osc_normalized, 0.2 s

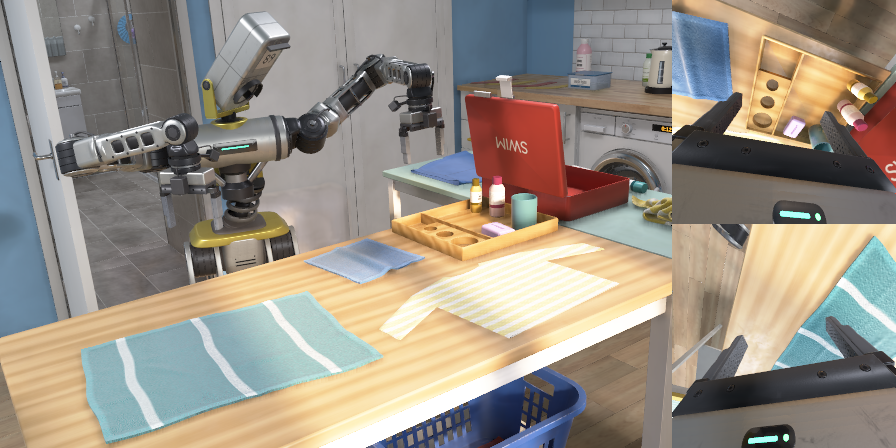R 460 -146 191, 0 1 -100, 59 81 1, 110. L 248 485 219, 5 2 -100, -36 93 0, 110. Base. Camera 1960 -198 650, -92 23 -32, 26 96 -7

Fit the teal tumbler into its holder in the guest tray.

[0.131, -0.350, 0.020, -0.014, 0.002, -0.374, -1.00, -0.050, 0.141, -0.044, -0.004, -0.024, 0.145, -1.00, 0.000, 0.000, 0.000]
